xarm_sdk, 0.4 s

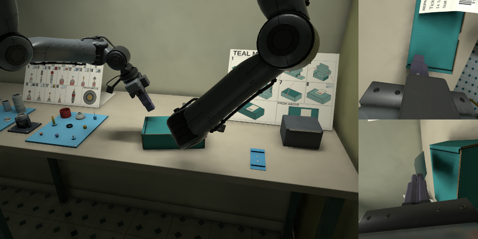R 204 -160 136, 97 -9 -22, -22 2 -98, 0. L 301 -23 116, -4 -45 -89, -100 8 0, 0. Base. Camera -628 -66 543, 89 -6 -46, -8 -100 -2
right.set_servo_cartesian([203.7, -159.8, 135.6, -102.5, -0.1, -95.1])
right.set_gripper_position(3)
left.set_servo_cartesian([301.0, -22.9, 116.5, 180.0, -27.1, -94.3])
left.set_gripper_position(0)
base.move(0.0, 0.0, 0.0)

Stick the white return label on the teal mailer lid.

right.set_servo_cartesian([215.0, -110.6, 131.0, -102.0, -0.1, -93.6])
right.set_gripper_position(0)
left.set_servo_cartesian([301.0, -23.0, 116.5, 179.9, -27.2, -94.3])
